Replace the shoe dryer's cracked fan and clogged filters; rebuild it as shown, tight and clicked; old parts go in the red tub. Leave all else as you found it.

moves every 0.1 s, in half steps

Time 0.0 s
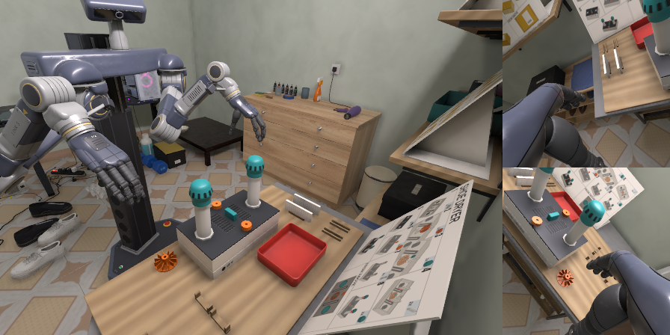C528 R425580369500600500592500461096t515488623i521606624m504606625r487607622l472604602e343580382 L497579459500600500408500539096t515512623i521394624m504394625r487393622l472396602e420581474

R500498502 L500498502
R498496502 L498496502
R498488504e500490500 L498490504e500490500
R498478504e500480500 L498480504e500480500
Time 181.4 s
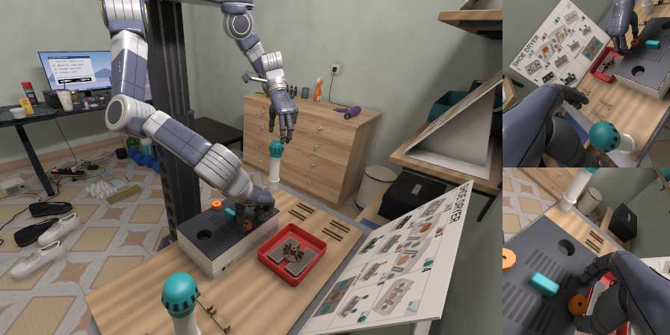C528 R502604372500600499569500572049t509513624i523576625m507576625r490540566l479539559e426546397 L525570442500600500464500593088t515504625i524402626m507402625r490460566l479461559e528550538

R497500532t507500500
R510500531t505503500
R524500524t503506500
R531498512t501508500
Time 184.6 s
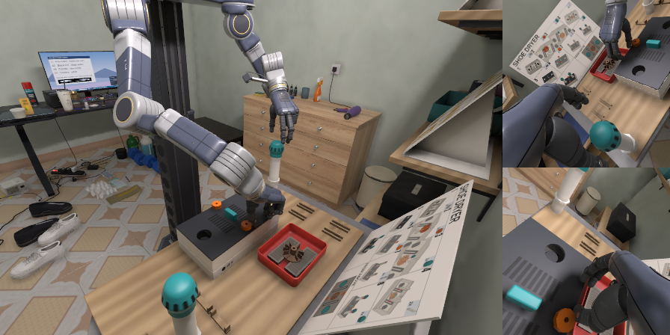C528 R509605373500600500570500572036t513525624i523576625m507576625r490540566l479539559e432543396 L525571442500600500464500593088t515504625i524402626m507402625r490460566l479461559e528550538

R471498486t501492501e485496491
R468498497t503491501
R467500511t505491501
R472500522t508494501
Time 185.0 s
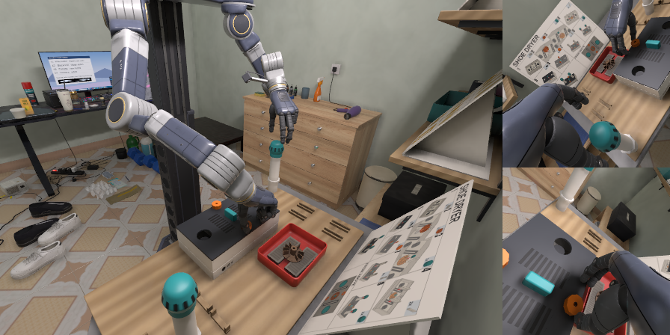C528 R504604371500600499570500572046t509516624i523576625m507576625r490540566l479539559e427544396 L525571442500600500464500593088t515504625i524402626m507402625r490460566l479461559e528550538

R484500531t509498500
R499500534t508502500
R512498531t505504500
R524498522t502504500
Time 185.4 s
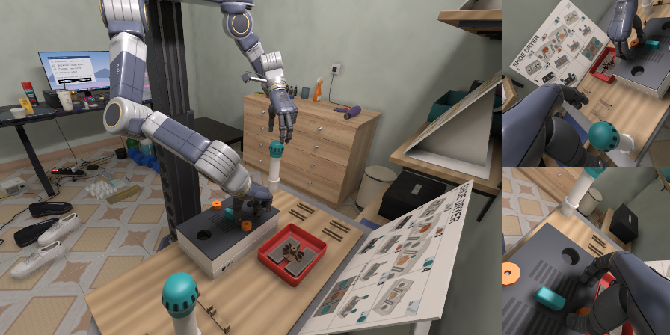C528 R502604377500600500570500572049t519513625i523576625m507576625r490540566l479539559e424548399 L524570442500600500464500593088t515504625i524402626m507402625r490460566l479461559e528550538

R531500510t499505500
R531498492t497505500
R524498478t493505500
R511498467t491501500
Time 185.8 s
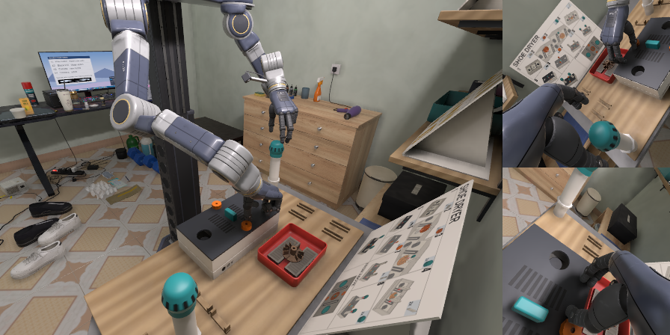C528 R509604377500600500570500572039t523522624i523576625m507576625r490540566l479539559e430545397 L525570442500600500464500593088t515504625i524402626m507402625r490460566l479461559e528550538

R497500464t489497500
R495502465t491493500
R496502474t495490500
R483498481t500494500
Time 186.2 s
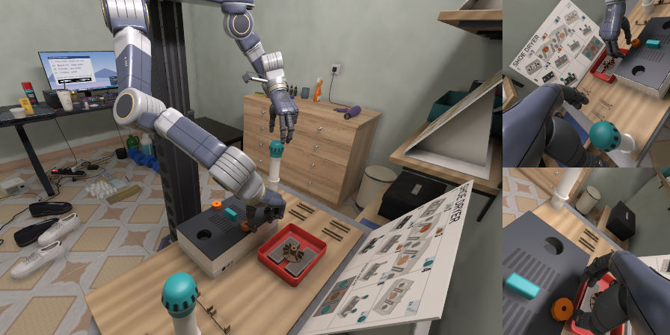C528 R509605370500600500570500572043t512519624i523576625m507576625r490540566l479539559e434541395 L525571442500600500464500593088t515504625i524402626m507402625r490460566l479461559e528550538

R467496485t503498501
R456496499
R455496509t502501500
R469496510
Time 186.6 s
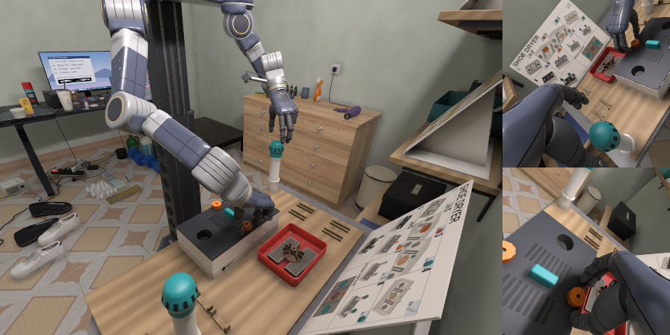C528 R501604369500600500570500572045t514517625i523576625m507576625r490540566l479539559e427544396 L525570442500600500464500593088t515504625i524402626m507402625r490460566l479461559e528550538

hold
hold
hold
R500502500500466500500t500504500i500496500m499495500
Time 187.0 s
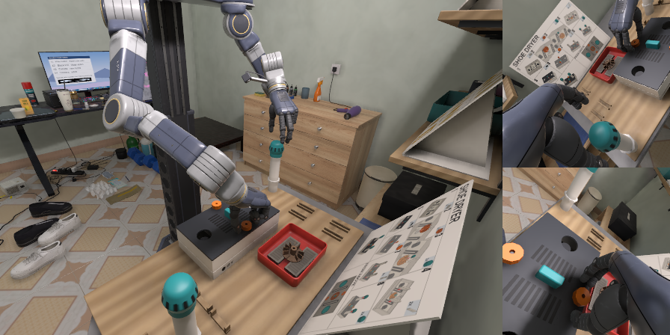C528 R500604369500600500570500572044t515517624i523576625m507576625r490540566l479539559e426545396 L525571442500600500464500593088t515504625i524402626m507402625r490460566l479461559e528550538

R500504500500434500500t500505500i500495500
R502502500500430500500i500495500m500495500
R502498502500458500500t500504500i500495500m500495500
Rt500503500i500495500m500495500
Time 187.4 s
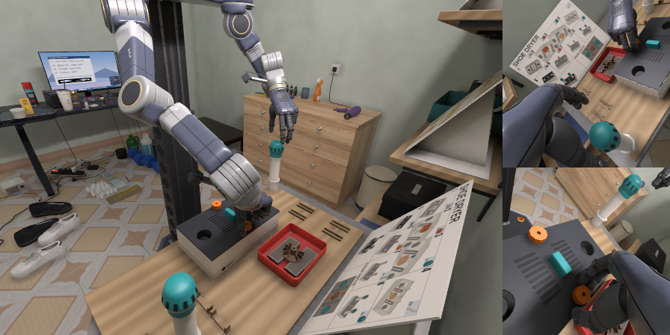C528 R501605369500600500534500594033t515522624i523570625m506569626r490540566l479539559e441534391 L525571442500600500464500593088t515504625i524402626m507402625r490460566l479461559e528550538

R496498504500500500500t500504500i500495500m500495500
R494498504500504500500t500504500i500495500m500495500
R496498502t500504500i500495500m500495500
R498498500500502500500t500504500i500495500m500494500
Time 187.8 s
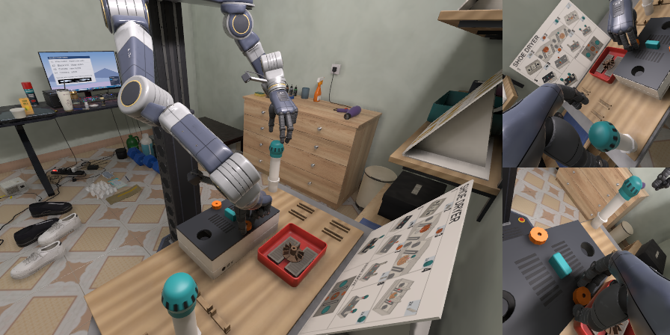C528 R500605369500600500535500594023t515526624i524564626m506564626r490540566l479539559e440534391 L524570442500600500464500593088t515504625i524402626m507402625r490460566l479461559e528550538

R500500500500504500500t501502500i500498500m500498499
R498500502500508500500t501506498i499496498m500496497r500500498l500500499
R498500500500518500500t501508498r500500497l501500497
R498500500500534500500t500510498i499495498m500494498r500500497e457526507
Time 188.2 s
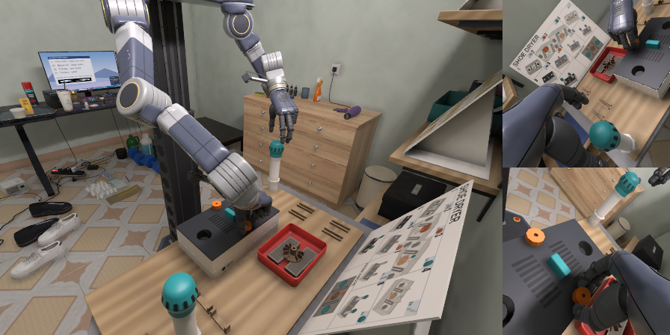C528 R500605369500600500539500592022t515527624i524563625m506563625r490540565l478539558e438536391 L525571442500600500464500593088t515504625i524402626m507402625r490460566l479461559e528550538

R498498502498564500500t500506499i500496499m500496499r500500497l501501498
R498500502498592500500t500506499i500495499m500495499r500500497l500500498
R498500502500604500500t501508498i499495499r500500497l500500498
R498500502500606500500m499494498r500500497l500500498
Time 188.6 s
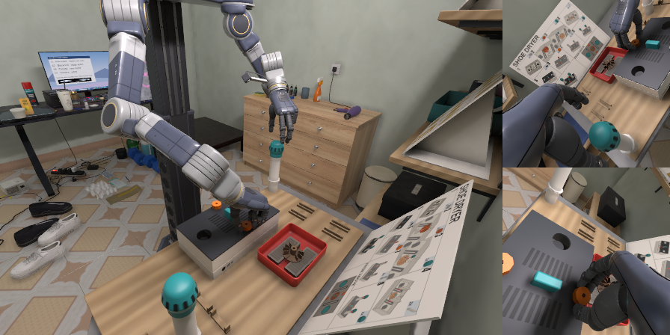C528 R500605369499600500586501551021t514527624i524563625m507563626r490540561l479540555e421550401 L525570442500600500464500593088t515504625i524402626m507402625r490460566l479461559e528550538

R498500502500606500500i499495499r500500497l500501498
R500500502500606500500l500501498
R500500502500604500500t502509498r500501498l500501498
R500500502498600500500m500495498
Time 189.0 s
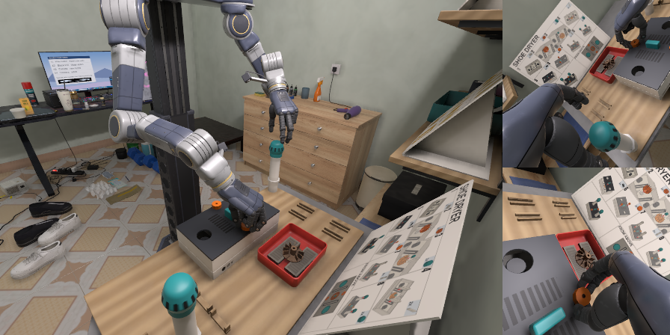C528 R500605369500600501597501474021t514527624i524562625m506563625r491540558l478541552e414560420 L525570442500600500464500593088t515504625i524402626m507402625r490460566l479461559e528550538

R500500502498598500500e520520572
R500500502498598500500r499501499l500501499e535514559
R500500504500598502500e541506537
R500500504500598502500e549498512
